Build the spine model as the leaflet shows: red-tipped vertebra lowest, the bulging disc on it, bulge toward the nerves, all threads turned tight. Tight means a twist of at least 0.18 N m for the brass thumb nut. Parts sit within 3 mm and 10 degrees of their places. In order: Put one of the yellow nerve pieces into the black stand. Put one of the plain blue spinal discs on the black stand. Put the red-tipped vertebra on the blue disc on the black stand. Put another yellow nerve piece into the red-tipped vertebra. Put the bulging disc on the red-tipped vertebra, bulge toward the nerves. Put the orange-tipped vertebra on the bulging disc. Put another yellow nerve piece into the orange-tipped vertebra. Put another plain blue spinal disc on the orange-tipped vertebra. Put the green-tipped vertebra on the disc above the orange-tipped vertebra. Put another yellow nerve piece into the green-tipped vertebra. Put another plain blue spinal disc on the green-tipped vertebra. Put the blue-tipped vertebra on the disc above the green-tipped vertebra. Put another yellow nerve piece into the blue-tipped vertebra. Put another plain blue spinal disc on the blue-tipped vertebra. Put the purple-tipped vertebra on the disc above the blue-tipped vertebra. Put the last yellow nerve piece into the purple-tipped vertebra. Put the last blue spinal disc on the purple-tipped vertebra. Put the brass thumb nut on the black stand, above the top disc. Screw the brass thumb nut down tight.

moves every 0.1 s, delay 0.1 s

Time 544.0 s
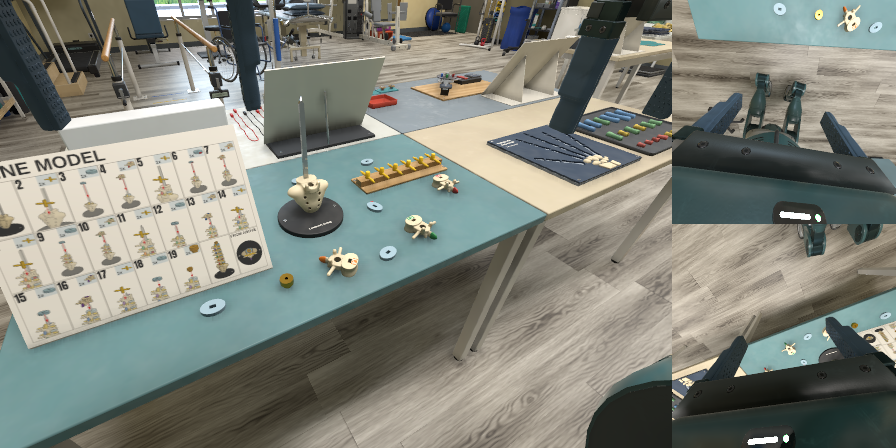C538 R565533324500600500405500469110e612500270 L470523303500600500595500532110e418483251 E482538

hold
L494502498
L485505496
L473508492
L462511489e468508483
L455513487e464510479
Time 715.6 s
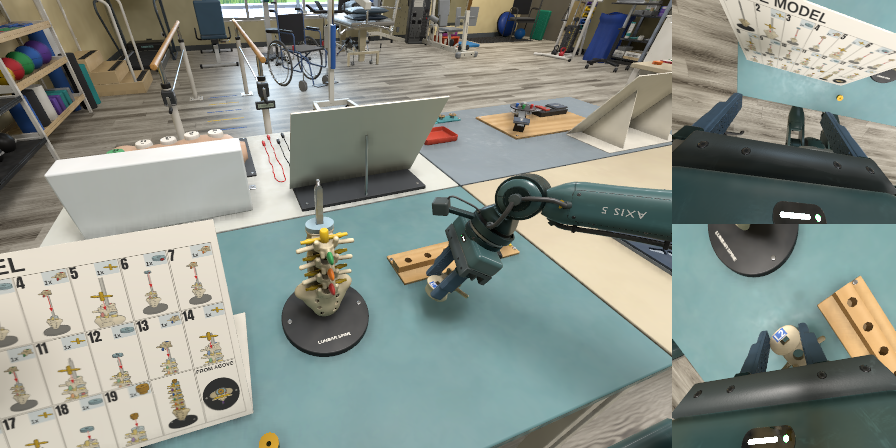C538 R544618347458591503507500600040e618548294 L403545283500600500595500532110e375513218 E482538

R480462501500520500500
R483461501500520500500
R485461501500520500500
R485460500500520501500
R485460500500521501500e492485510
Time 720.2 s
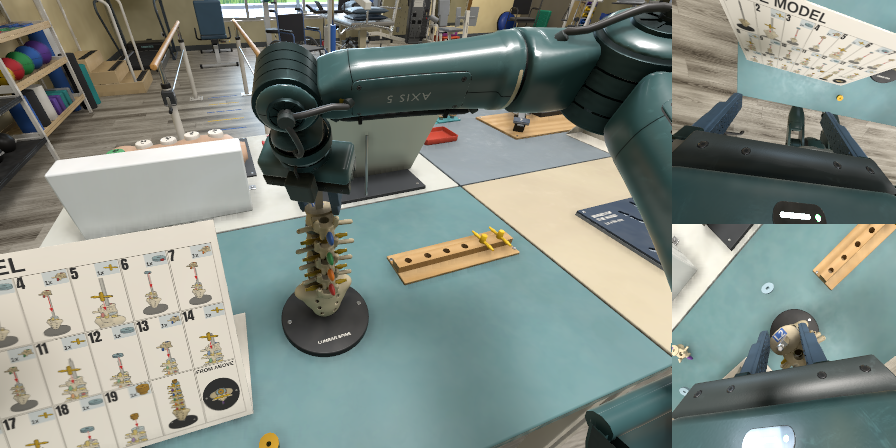C538 R494577350510591541597500477040e564522324 L403545283500600500595500532110e375513218 E482538

R500501500
hold
hold
R500500500500500500510
R500500500500500500507
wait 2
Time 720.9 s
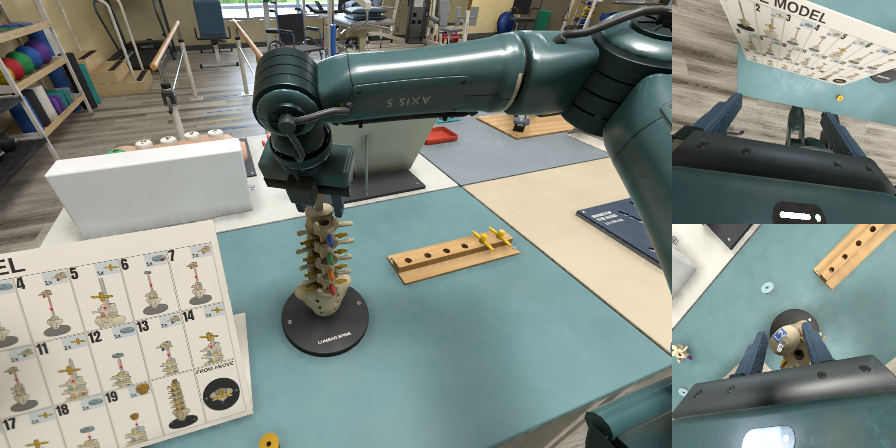C538 R494577350510591541597500477047e564522324 L403545283500600500595500532110e375513218 E482538

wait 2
R499499498
R499497496
R499492490
R501487485
R508484484501499500500
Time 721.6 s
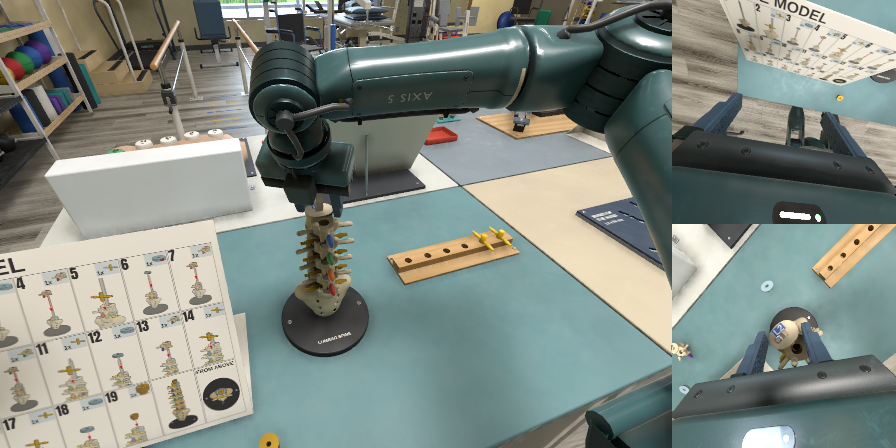C538 R494576348510591541597500477047e564522324 L403545283500600500595500532110e375513218 E482538

R517484487501498499500e518488492
R529486496502497499500
R539488504503496499500
R547493512504496499500
R548500515504495499500
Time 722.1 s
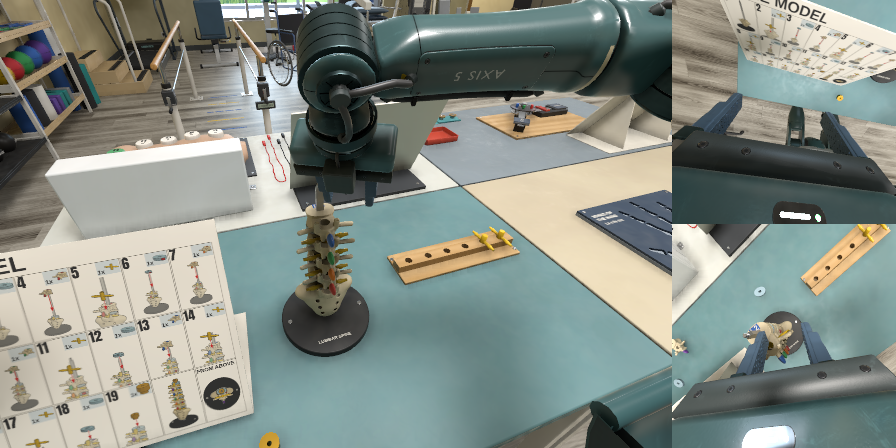C538 R505568344508589545598500482047e576518320 L404545283501600500595499532110e375513218 E482538

R545509518504495499500
R542516520504495499483
R540525523504495499500
R537529524504495499500e534522481
R536531524505495500500e531522479
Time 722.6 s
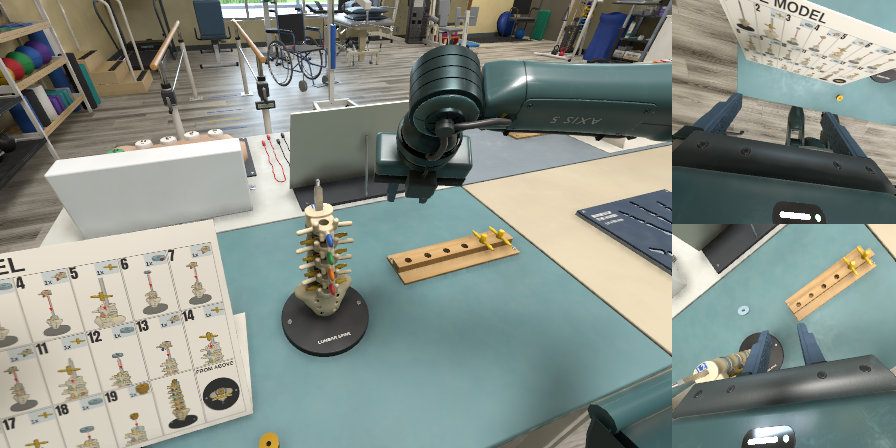C538 R529575355504585552600500492033e599528312 L403545283501600500595500532110e375513218 E482538

R536531523505495500500e528521478
R537532523504495500500
R537531524504495500500
R537531524505495500500
R537531524505495499500
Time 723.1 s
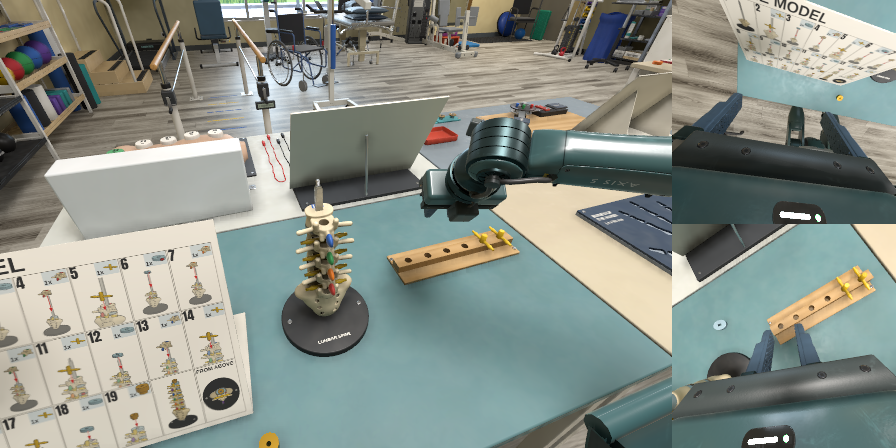C538 R548592367499581559600500501030e613539300 L403545283501600500595500532110e375513218 E482538

R536530523504495500500
R537530524504495500500
R538528525505495500500
R539526525505495501500
R540523525504494501500
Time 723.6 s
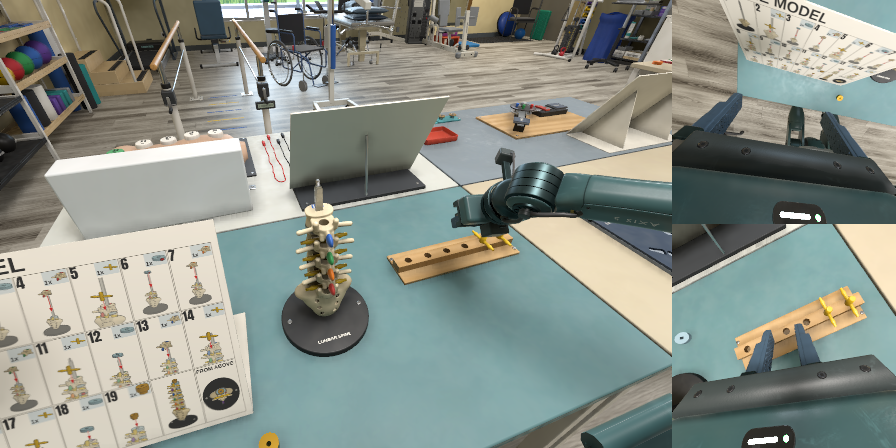C538 R565606379494576564600500509030e620546292 L403545283500600500595500532110e375513218 E482538

R539521525504495501500
R535518523504496500500
R529515520503496500500
R520511514502497501500e498499506
R513507508e498498504
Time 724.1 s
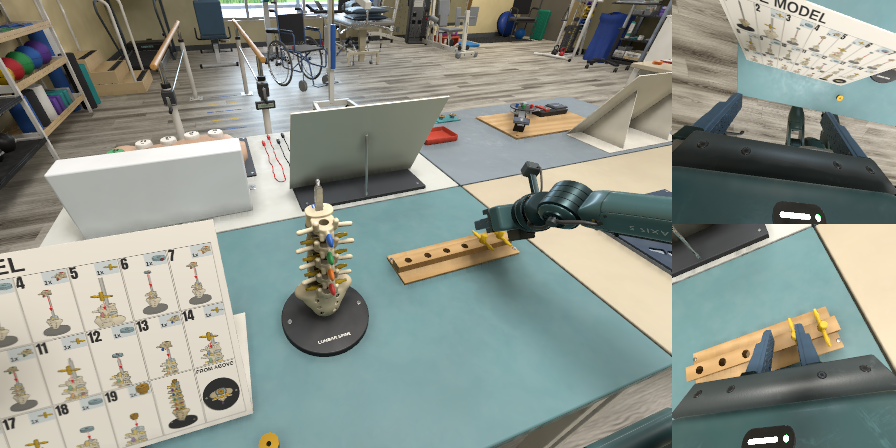C538 R586617392487572568598500519030e620548291 L403545283500600500595500532110e375513218 E482538

R506502504501499500500e500498502
hold
hold
hold
hold
R499504501500501500500
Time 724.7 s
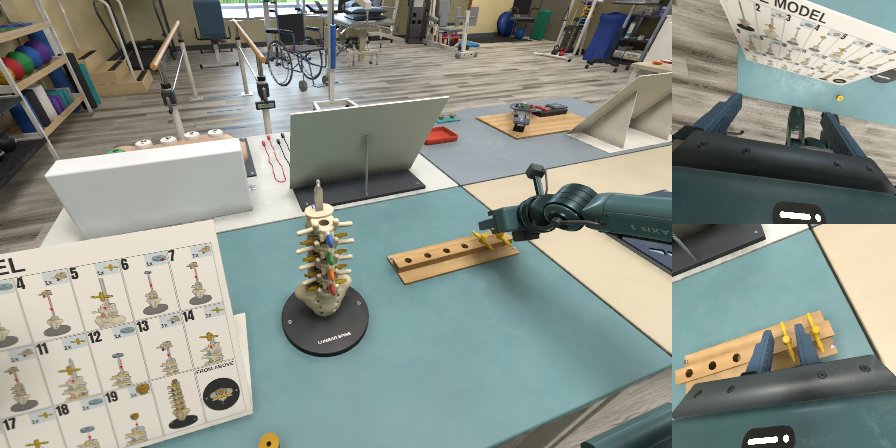C538 R588618393486571569598500520030e620548292 L403545283500600500595500532110e375513218 E482538

R499509502
R498515503
R498518503500500500491
R498516502
R500510501
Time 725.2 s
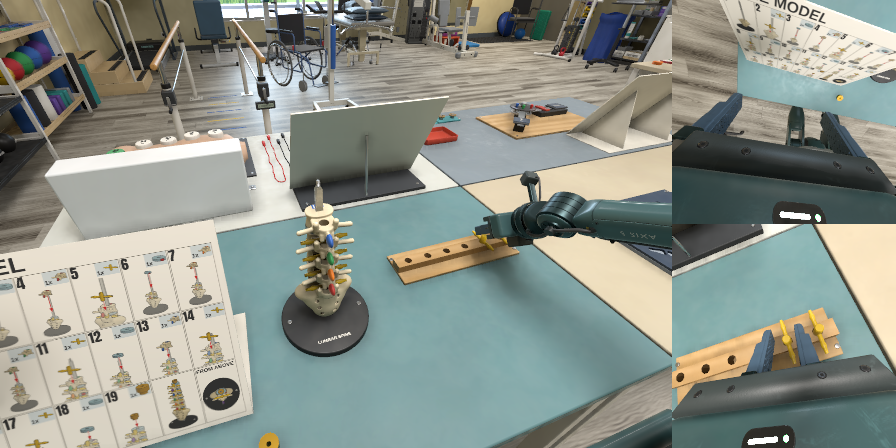C538 R587624394486571569598500519025e618549295 L403545283500600500595500532110e375513218 E482538

R500504501
hold
hold
R500501499500501500479
hold
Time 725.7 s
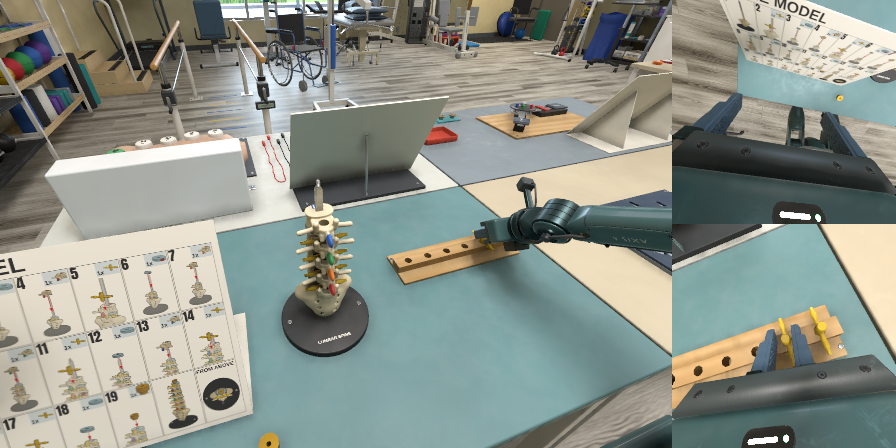C538 R587626395486571569598500519021e617549296 L404545283500600500595500532110e375513218 E482538

hold
hold
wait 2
R500495500
R500490500
R500482500
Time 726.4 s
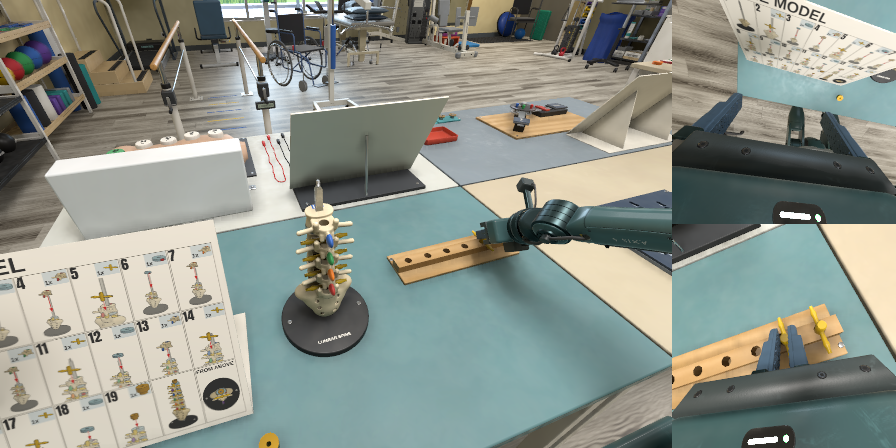C538 R587627394487571569598500518012e617549296 L403545283500600500595500532110e375513218 E482538

R498476499500498500500
R492473495500495500500
R483473489500492500500
R473476482500487500500
R466478477500482500500
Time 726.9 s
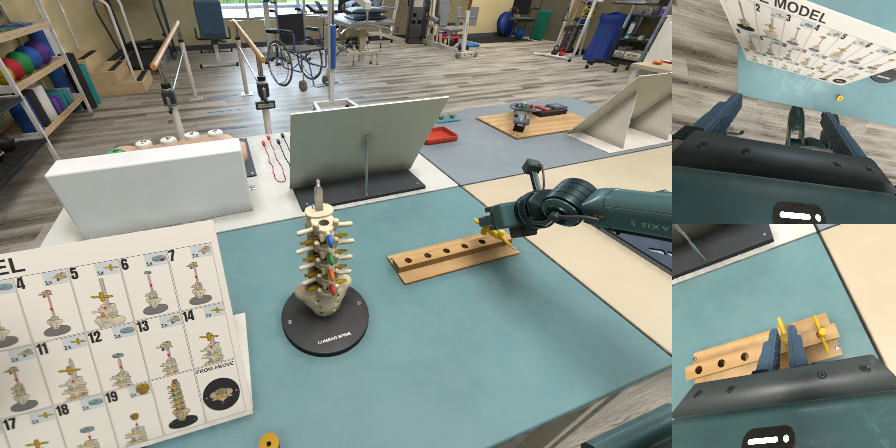C538 R584614392483571569597500524012e620548290 L403545283500600500595500532110e375513218 E482538

R462480474500480500500
R461479474500480500500
R461477474499480500500
R462475475499479500500
R464473476500479501500
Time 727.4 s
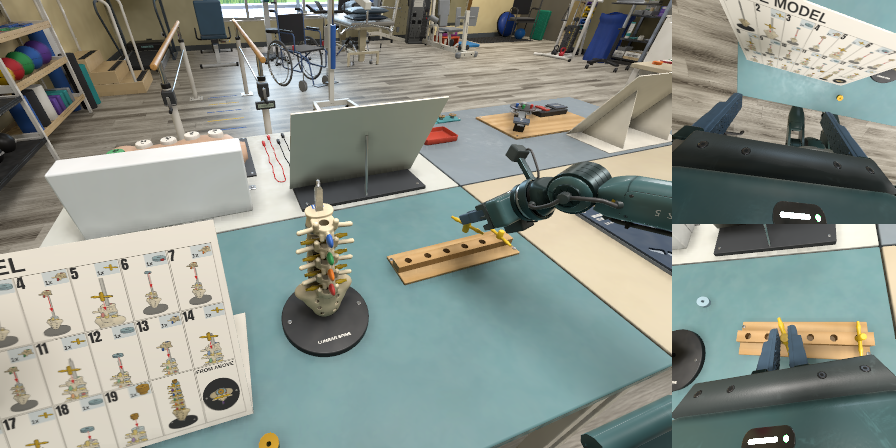C538 R565603379462571559583499555012e624547284 L403545283500600500595500532110e375513218 E482538

R465471476500479501500
R465470476500480500500
R465470476499480500500
R466470476499479500500
R466470476500479500500e494490511 Le500500499
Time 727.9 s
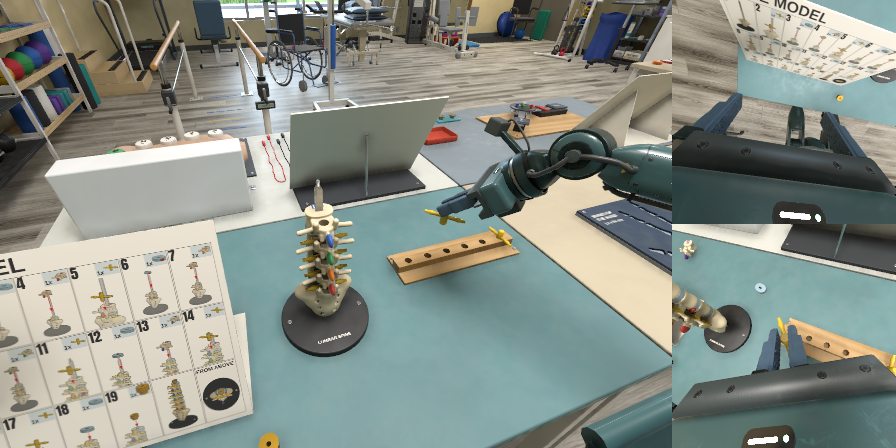C538 R547588367443571541558500581012e624546284 L404545283500600500595500532110e375513218 E482538

R466470476500480500500
R466469476500480500500
R466470475499480500500
R466470476500480501500
R466473477500480501500
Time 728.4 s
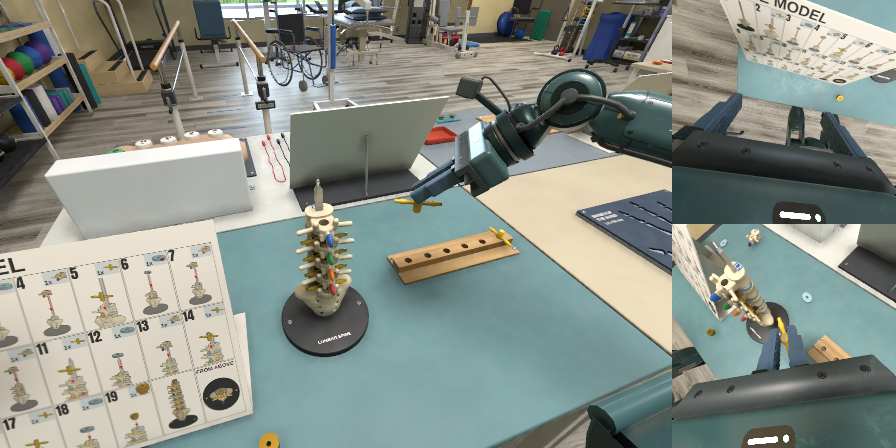C538 R529572354432571518525500597012e619540292 L404545283500600500595500532110e375512218 E482538

R465478478500480500500
R463488480500481500500
R464498483499482500500e479489523
R472503488499487500500e482491518
R482504493500492500500
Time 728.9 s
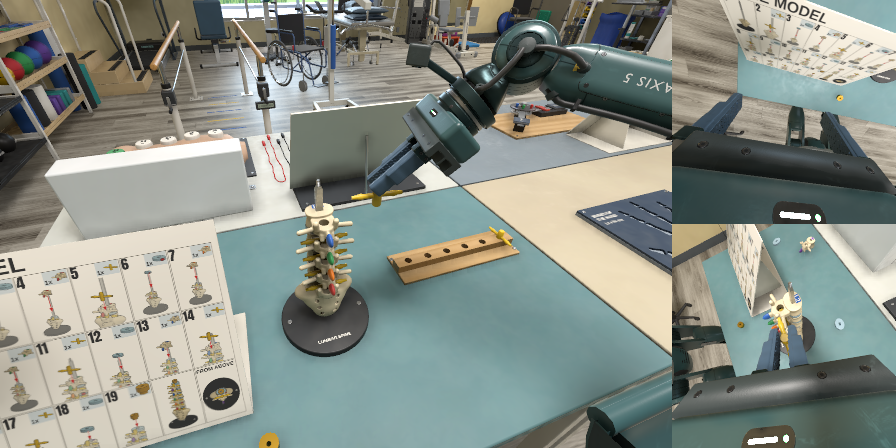C538 R513563344430571496493500600012e610534303 L404545283500600500595500532110e375512218 E482538

R492503497500496501500
hold
R500500500500500500500
hold
hold
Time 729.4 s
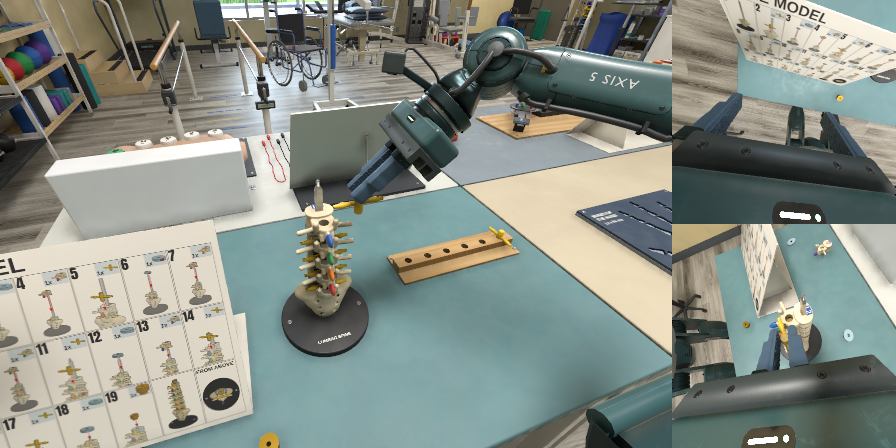C538 R506564341430571487483500598012e606533306 L403545283500600500595500532110e375512218 E482538

hold
R494501500
R487502500
R478503500501501500500
R473504500
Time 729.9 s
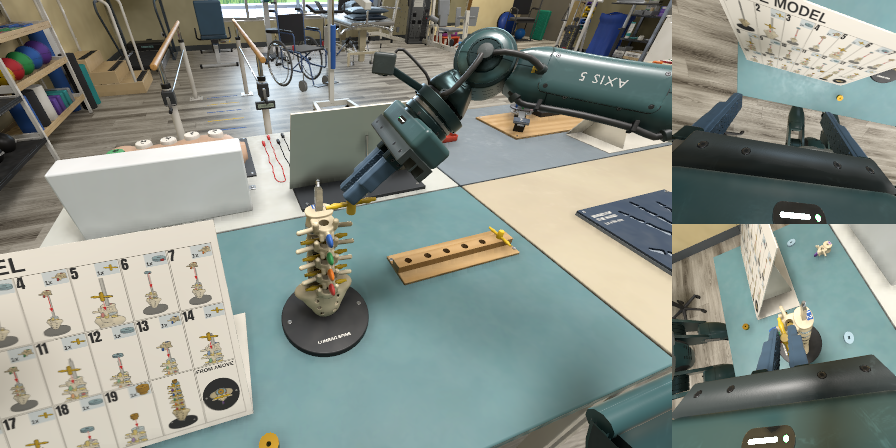C538 R503565341430571487483500598012e605533308 L403545283500600500595500532110e375513218 E482538

R476506500500501500500
R484508500
R493510500
R498511500
R500511500
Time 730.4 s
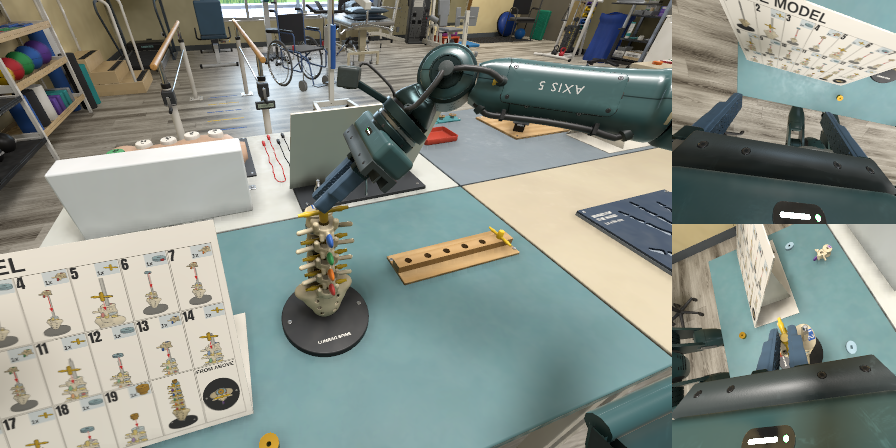C538 R494569341430571489484500599012e599532313 L403545283500600500595500532110e375513218 E482538

R500511500
R500508500
R501505500
hold
R500502500
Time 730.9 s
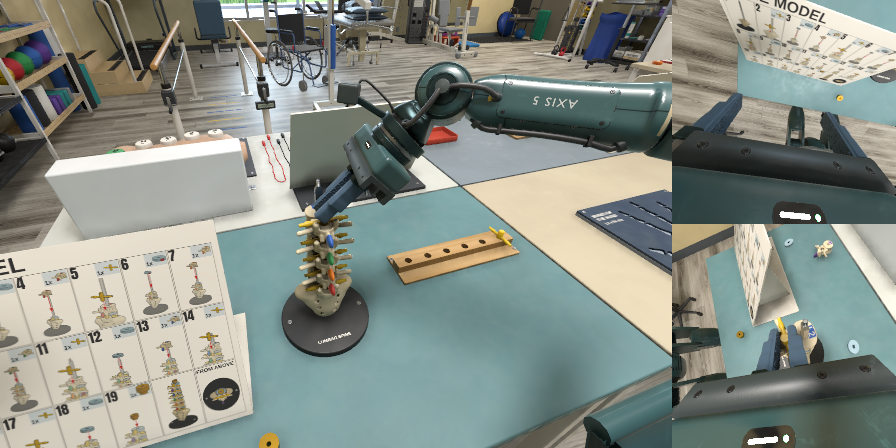C538 R494573341430571489484500599012e599533313 L404545283500600500595500532110e375513218 E482538

hold
hold
R500502500500500500510
R500502500500500500506
R500501500
Re500495499
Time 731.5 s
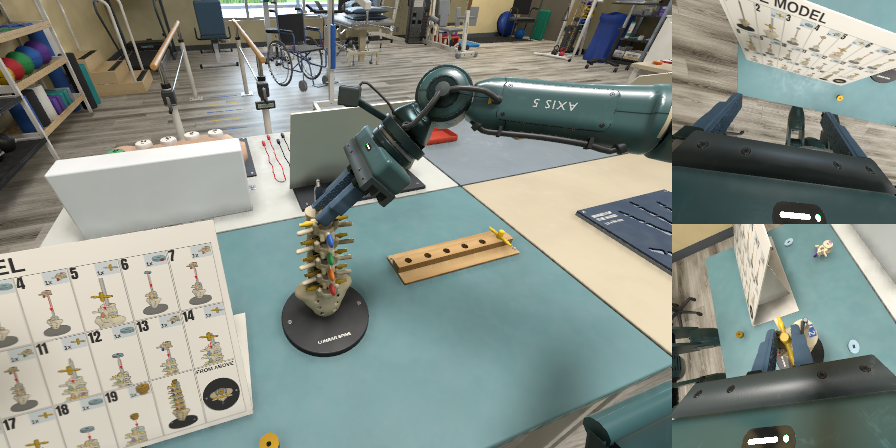C538 R494573341430571489484500599018e599534313 L403545283500600500595500532110e375513218 E482538

hold
hold
hold
R502498500
R506494500
R513488500
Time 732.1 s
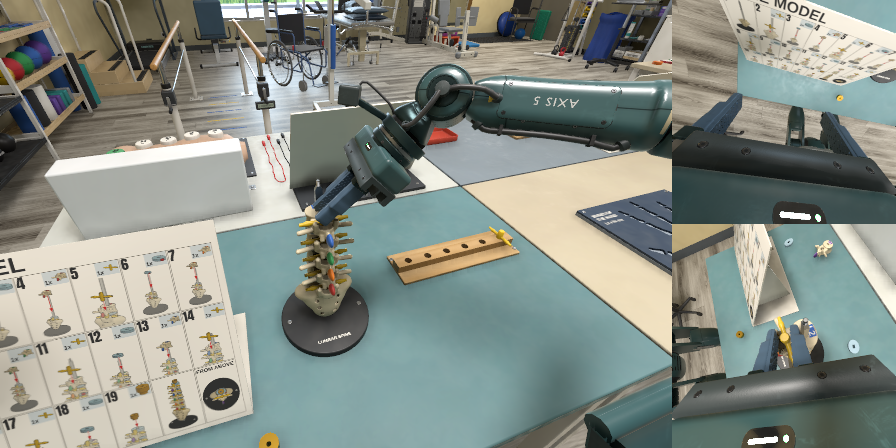C538 R494573341430571489484500599018e599533312 L403545283500600500595500532110e375513218 E482538

R518484501
R517484501
R513488501
R507494500
hold
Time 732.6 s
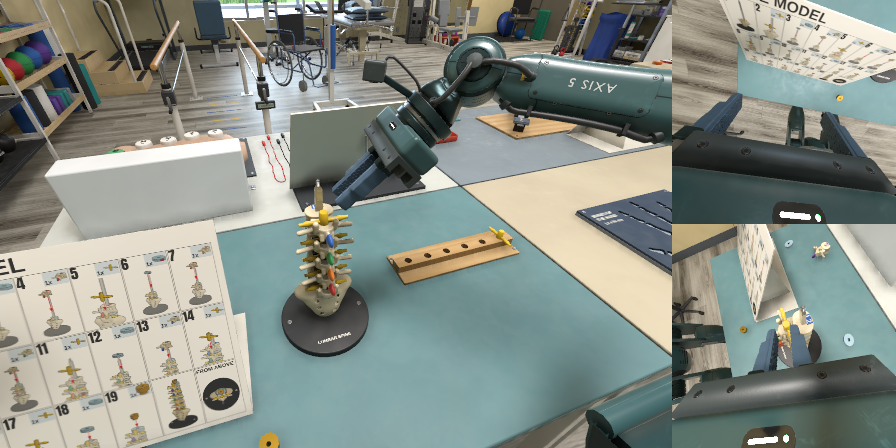C538 R501566341430571489484500599018e604532309 L404545283500600500595500532110e375513218 E482538

R500500500
hold
B501500500
R500500500 B508500500
B519499499
B524498499
B518498499
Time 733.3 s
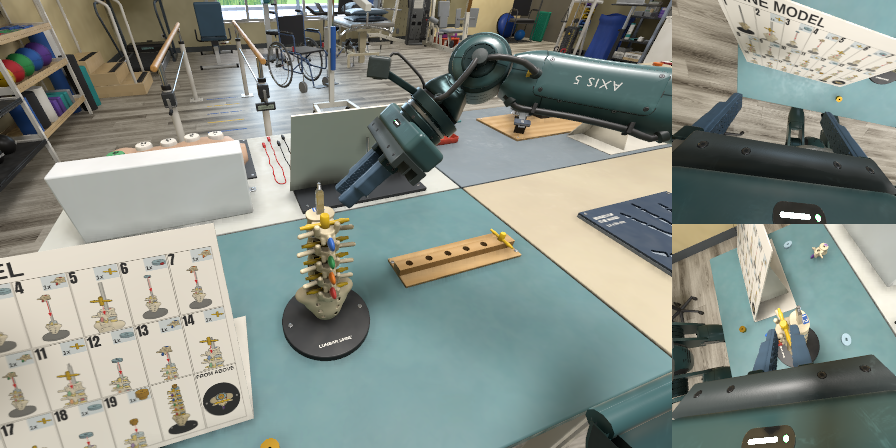C538 R502565341430571489484499599018e604532309 L403545283500600500595500532110e375513218 E482538

hold
hold
hold
hold
hold
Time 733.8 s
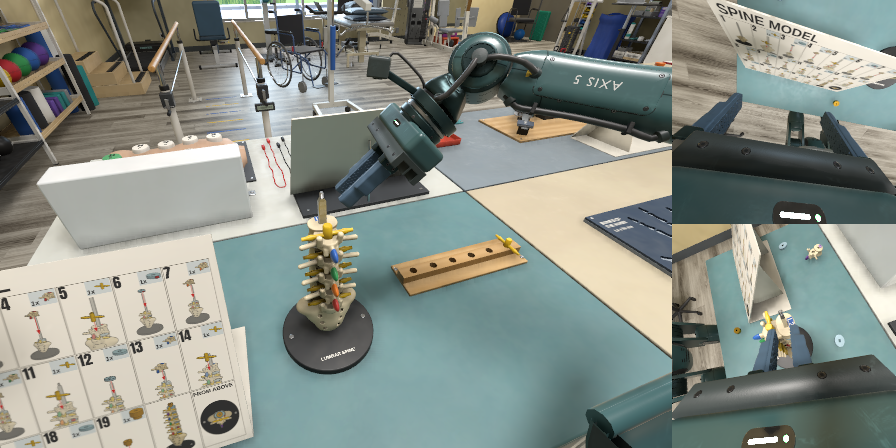C538 R502565341430571489484500599018e604532309 L403545283500600500595500532110e375513218 E482538

hold
R505499499500502499500
R511498498500504498500
R522497497501508497500
R532496496501512495500
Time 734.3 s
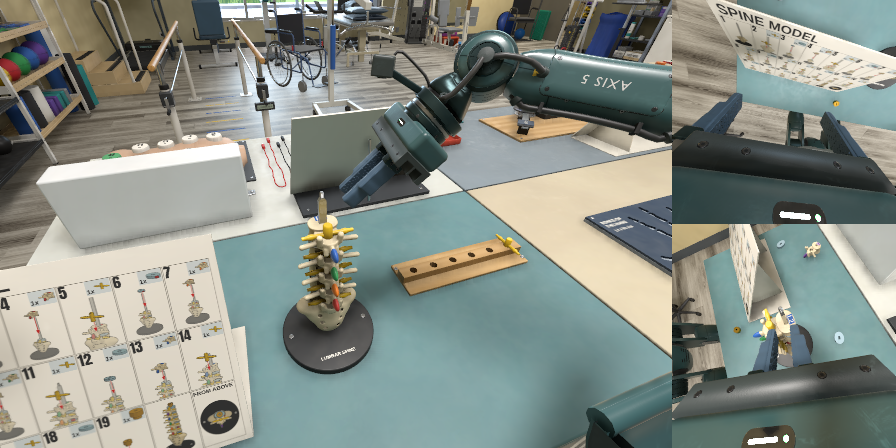C538 R503565341430571490486500599018e606532307 L404545283500600500595500532110e375513218 E482538

R539496497500515493500
R539499499499517492500
R529508507499518492500
R516517516499518492540
R503527526498518492540
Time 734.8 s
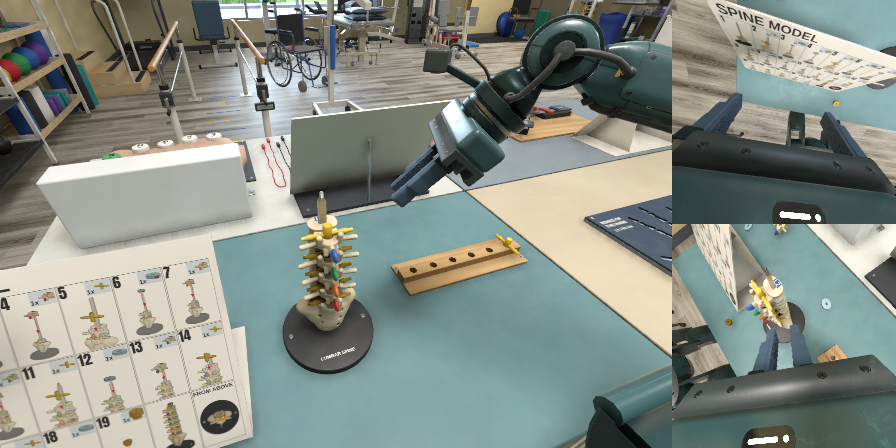C538 R521565341439579508513500599018e616535296 L403545283500600500595500532110e375513218 E482538

R493534533498519492539e481488521
R488537536497519492500
R486537536497518492500
R486539537497518493500
R486539537496519493500
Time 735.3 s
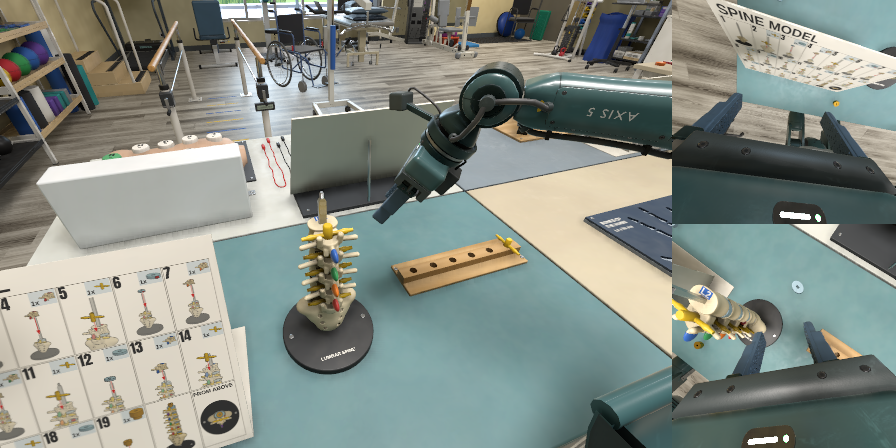C538 R519580355455587521542500591054e607531306 L404545283500600500595500532110e375513218 E482538

R487538537496519493500
R487537536496519494500
R487538536495518494500
R486538535494518495500e451509524
R482538529494519495500
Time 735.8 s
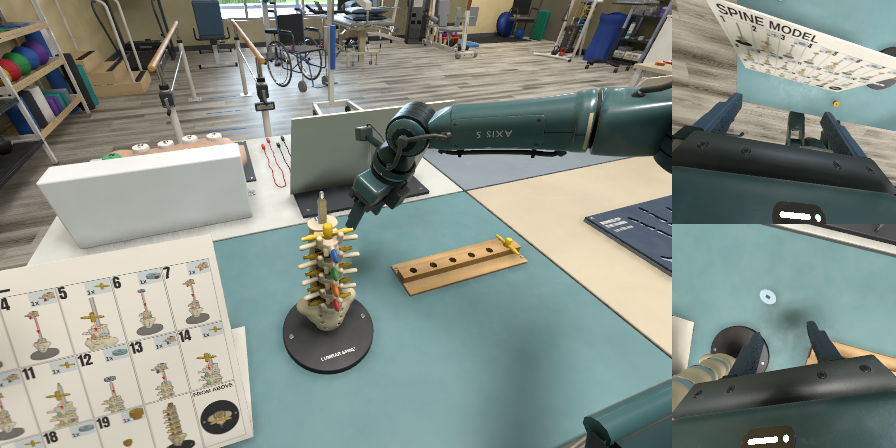C538 R512602375476594525572500570061e586532321 L403545283500600500595500532110e375513218 E482538

R479537521494519495500
R473537510494518496500
R469535502494518497500
R468531495494516497500
R472525492495514498500
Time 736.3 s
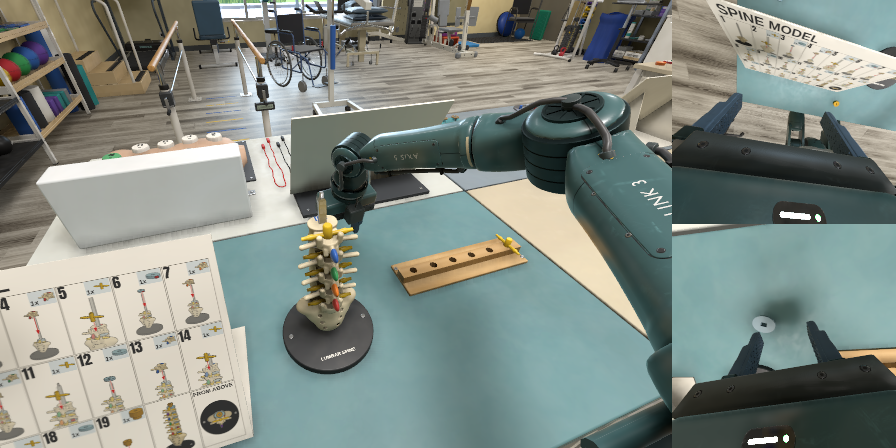C538 R500621384491598519591500542061e559541329 L404545283500600500595500532110e375512218 E482538

R480518493496510499500
R488511496498506499500
R494505498
R498502499500501500500
hold
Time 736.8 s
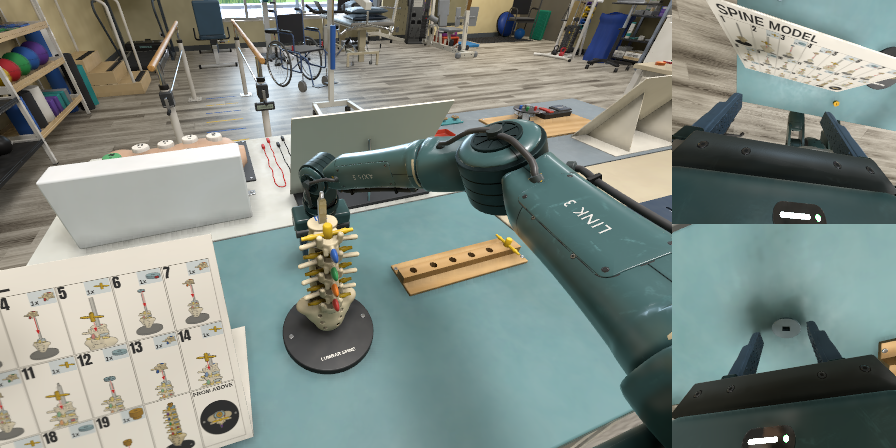C538 R491629382497599514596499528061e546547329 L404545283500600500595500532110e375512218 E482538

hold
hold
R500503500
R501507501
R501513501499499500500
R502516501499499500491
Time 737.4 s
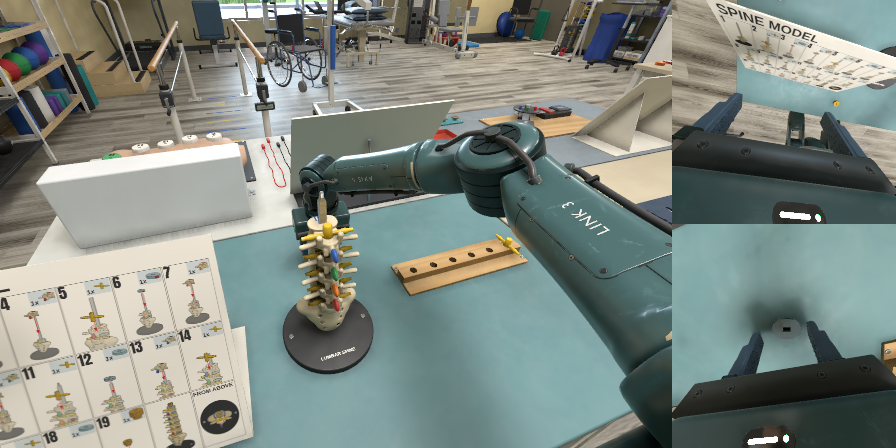C538 R491631382496599514596500527061e546548329 L404545283500600500595500532110e375513218 E482538

R501515500
R501509501
R500505500
hold
R500500500
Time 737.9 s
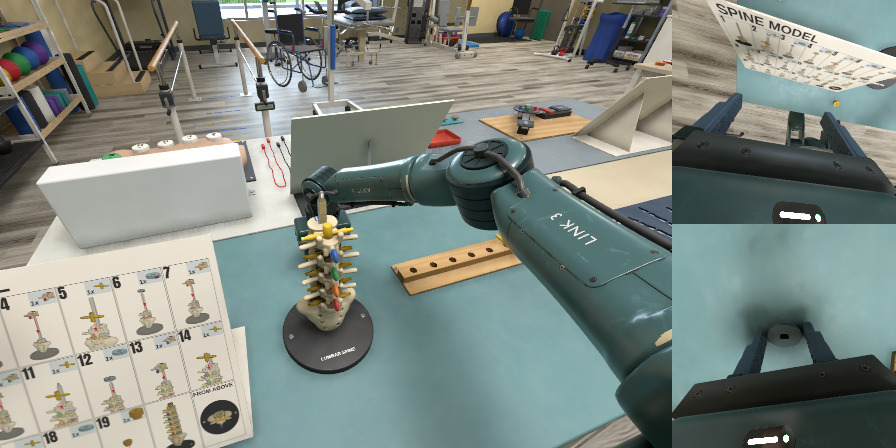C538 R492637382496599513596500528052e545552328 L403545283500600500595500532110e375513218 E482538

R500499500500500500479
hold
hold
hold
hold
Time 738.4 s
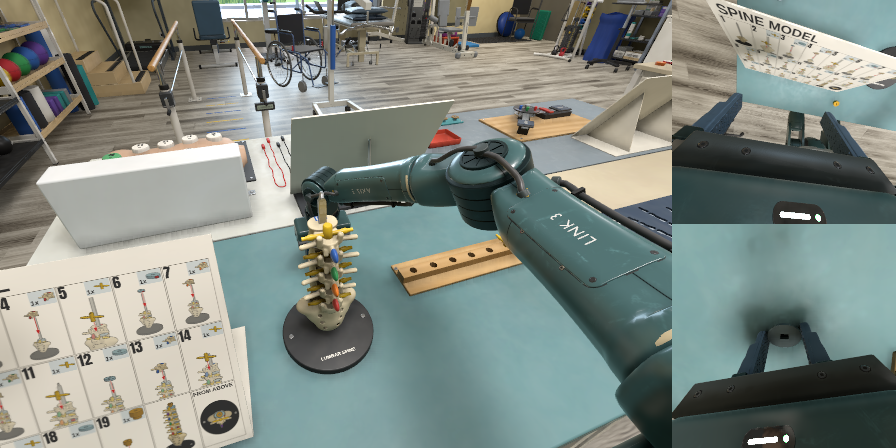C538 R492637382496599513596500528044e545552328 L403545283500600500595500532110e375512218 E482538

hold
R500497500
R500492500
R500483500
R500475499
R500465498500499500500
R500457497500498500500
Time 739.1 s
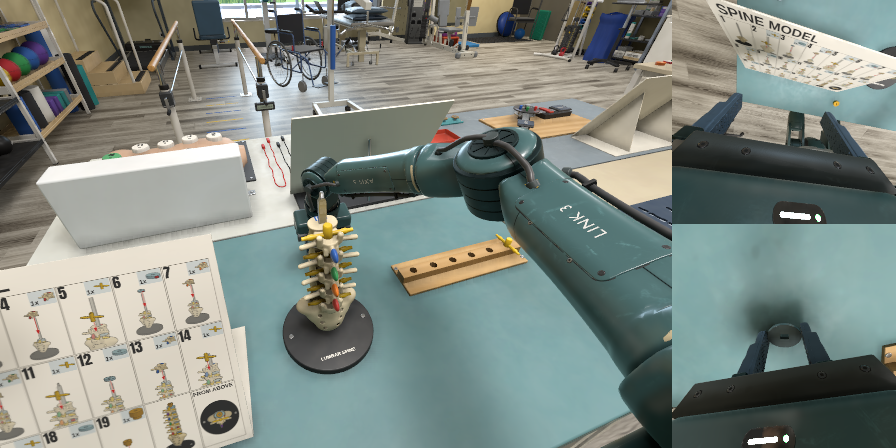C538 R492632382496599513596500528044e547548329 L403545283500600500595500532110e375512218 E482538

R500451496500497500500
R500448495500496500500
R501447494500496500500e509468496
R501447494499496500500
R501447494499496500500
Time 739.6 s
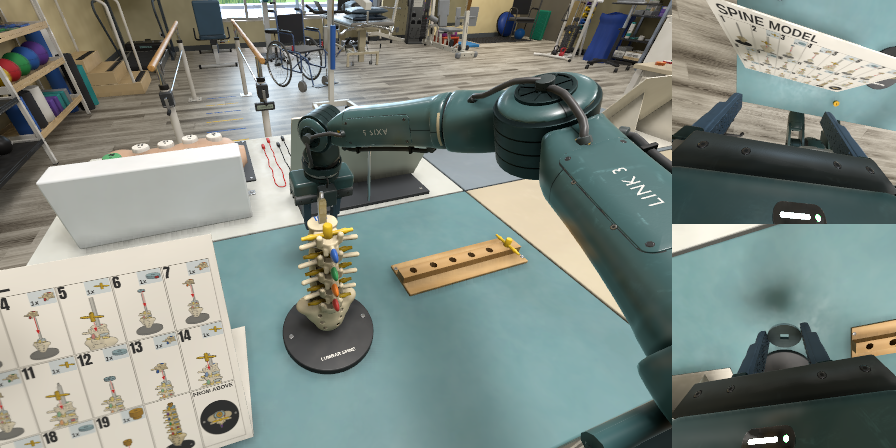C538 R492605380495599514594500533044e553533328 L403545283500600500595500532110e375512218 E482538

R500447494500496500500
R500447495500496499500
R500446494500496499500
R501447494500496500500
R501450491500496500500
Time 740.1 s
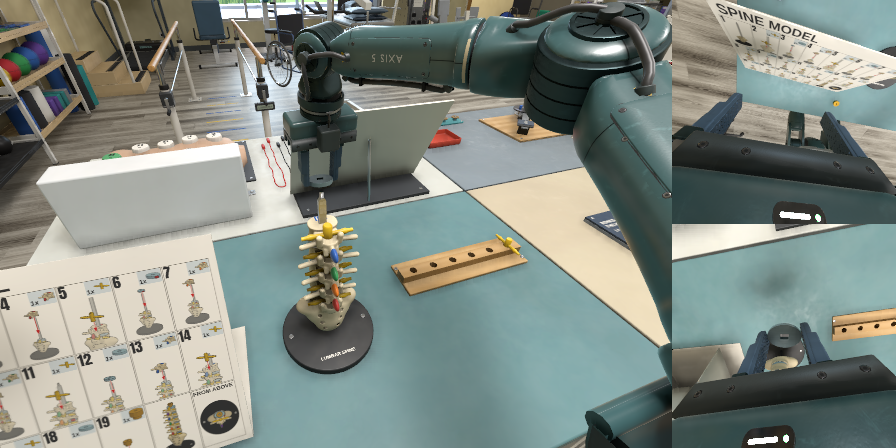C538 R492580377495599513592500540044e555521324 L403545283500600500595500532110e375512218 E482538

R502459484499496500500
R503469474499496500500
R505482463500496500500
R507492454500496500500e528485489
R507499449500496500500e528487488
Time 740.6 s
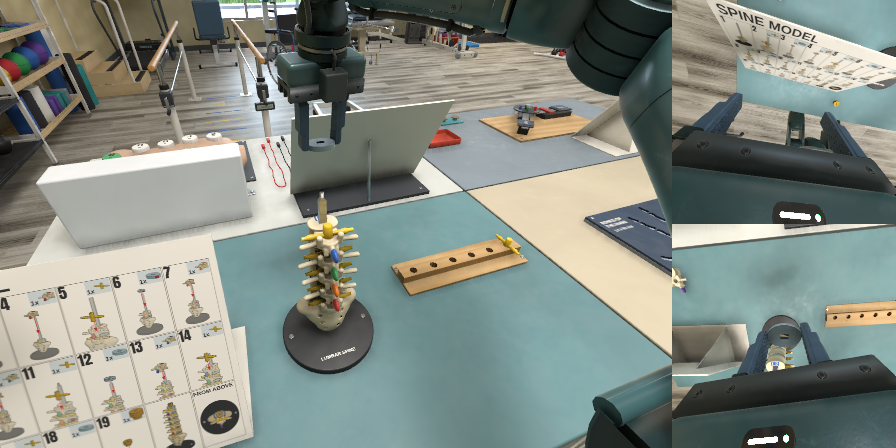C538 R493559368493599513589500546044e561511320 L404545283501600500595500532110e375512218 E482538

R507501448499496500500
R507502450499497500500
R506503457499497500500
R504504468
R502503480499498500500
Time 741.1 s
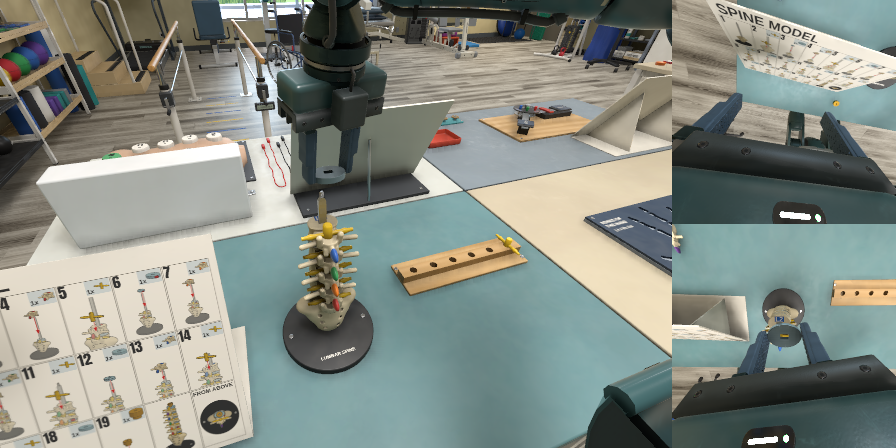C538 R497558343493599513585500552044e574507315 L403545283501600500595500532110e375512218 E482538

R501502491
hold
hold
hold
R500500500
hold
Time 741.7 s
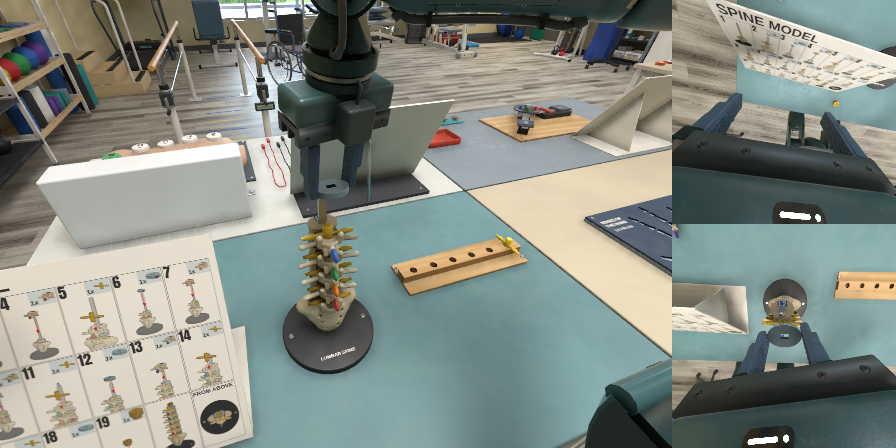C538 R498559335492599512584500554044e576507314 L404545283500600500595500532110e375512218 E482538

hold
R497501504
R494502509500501499500
R493504512
R493506512500501500500
R495507508
R498508504
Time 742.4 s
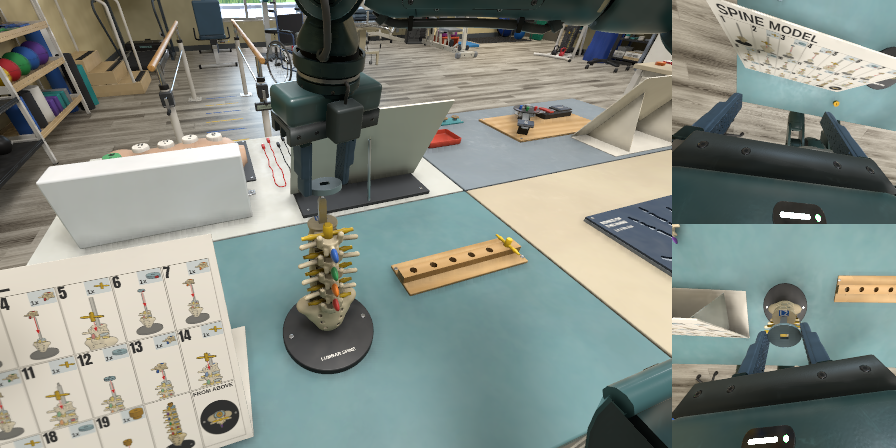C538 R496560340493599511585500553044e572507316 L404545283500600500595500532110e375512218 E482538

R499506501501500500500
R500505500
hold
hold
hold
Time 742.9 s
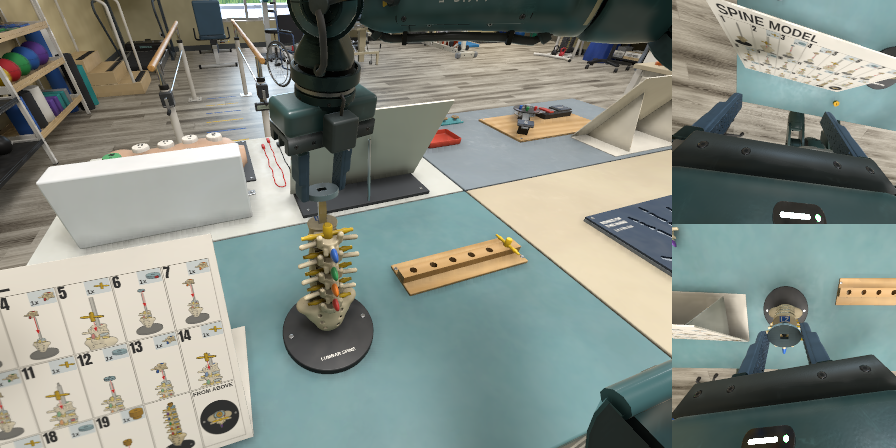C538 R495563341493599512585499553044e572508316 L404545283500600500595500532110e375512218 E482538

R500503500
R500506500
R500514500e500502501
R500520500
R500522500
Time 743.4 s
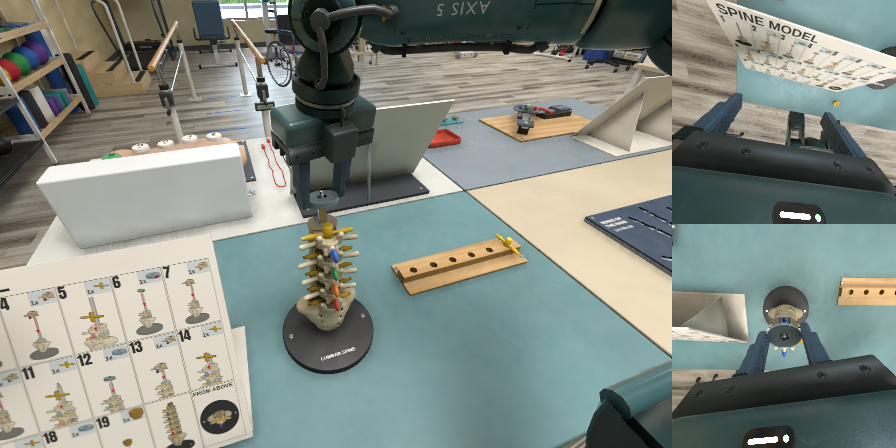C538 R495567341493599512585500553044e572509317 L403545283500600500595500532110e375512218 E482538

R500520500
R500514500
R500507500
R500503500
hold
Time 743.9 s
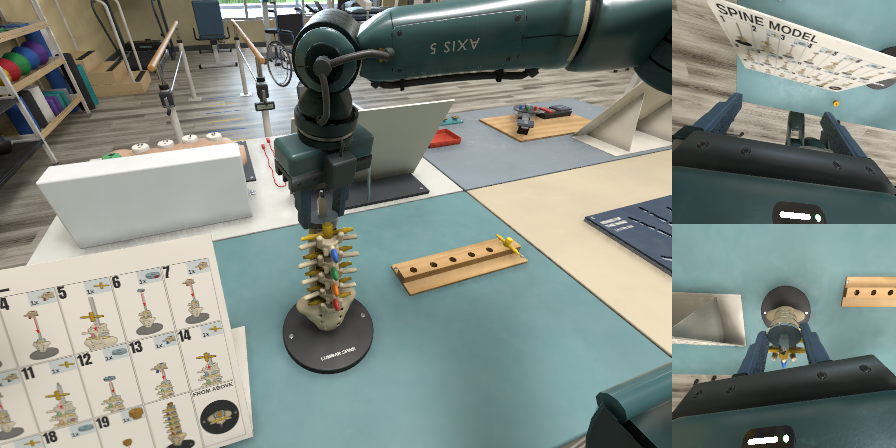C538 R495575341493599512585500553044e572512318 L403545283500600500595500532110e375512218 E482538

hold
R500500500500500500510
R500500500500500500507
hold
hold
